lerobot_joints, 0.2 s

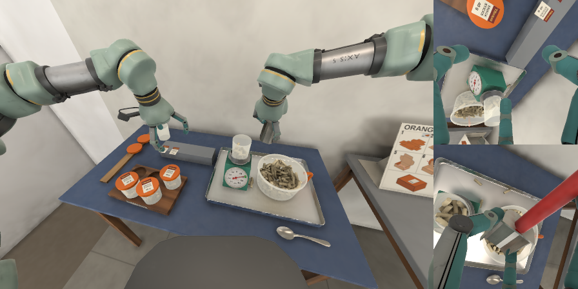R joints 130 29 -121 108 -121 88 -19, 576 -187 1086, 53 -21 -82, -36 -93 1, 89, tips 0 -11 147, 68 41 144, -54 42 145. L joints 111 39 -92 106 -117 106 79, 517 167 1068, 26 -6 -96, 69 71 14, 97, tips 0 56 147, 49 -28 147, -49 -28 147. Torso joints 324. Base. Head 0 40. Camera 111 1 1368, 76 0 -65, 0 -100 0
{"right_j1.pos": 129.9, "right_j2.pos": 28.8, "right_j3.pos": -121.1, "right_j4.pos": 107.8, "right_j5.pos": -121.2, "right_j6.pos": 87.6, "right_j7.pos": -19.4, "right_grip.pos": 63, "right_thumb_x.pos": 0.0, "right_thumb_y.pos": -10.7, "right_thumb_z.pos": 147.1, "right_index_x.pos": 67.8, "right_index_y.pos": 40.7, "right_index_z.pos": 144.3, "right_middle_x.pos": -53.7, "right_middle_y.pos": 41.6, "right_middle_z.pos": 145.2, "left_j1.pos": 111.5, "left_j2.pos": 39.3, "left_j3.pos": -92.0, "left_j4.pos": 106.5, "left_j5.pos": -116.9, "left_j6.pos": 105.8, "left_j7.pos": 79.1, "left_grip.pos": 68, "left_thumb_x.pos": 0.0, "left_thumb_y.pos": 56.4, "left_thumb_z.pos": 146.8, "left_index_x.pos": 48.9, "left_index_y.pos": -28.0, "left_index_z.pos": 146.8, "left_middle_x.pos": -48.6, "left_middle_y.pos": -28.0, "left_middle_z.pos": 147.0, "t1.pos": 324.3, "forward.pos": 0.0, "left.pos": 0.0, "turn_left.pos": 0.0, "pan.pos": 0.0, "tilt.pos": 40.1}

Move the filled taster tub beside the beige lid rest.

{"right_j1.pos": 130.1, "right_j2.pos": 39.8, "right_j3.pos": -120.5, "right_j4.pos": 113.2, "right_j5.pos": -117.9, "right_j6.pos": 78.5, "right_j7.pos": -36.4, "right_grip.pos": 52, "right_thumb_x.pos": 0.0, "right_thumb_y.pos": 11.7, "right_thumb_z.pos": 133.4, "right_index_x.pos": 65.9, "right_index_y.pos": 30.9, "right_index_z.pos": 146.2, "right_middle_x.pos": -48.4, "right_middle_y.pos": 20.5, "right_middle_z.pos": 146.8, "left_j1.pos": 110.0, "left_j2.pos": 30.9, "left_j3.pos": -91.7, "left_j4.pos": 101.2, "left_j5.pos": -116.8, "left_j6.pos": 105.4, "left_j7.pos": 80.3, "left_grip.pos": 69, "left_thumb_x.pos": 0.0, "left_thumb_y.pos": 57.1, "left_thumb_z.pos": 146.7, "left_index_x.pos": 49.5, "left_index_y.pos": -27.6, "left_index_z.pos": 146.6, "left_middle_x.pos": -49.0, "left_middle_y.pos": -28.1, "left_middle_z.pos": 147.0, "t1.pos": 324.3, "forward.pos": -0.1, "left.pos": 0.2, "turn_left.pos": 0.0, "pan.pos": 0.1, "tilt.pos": 40.1}
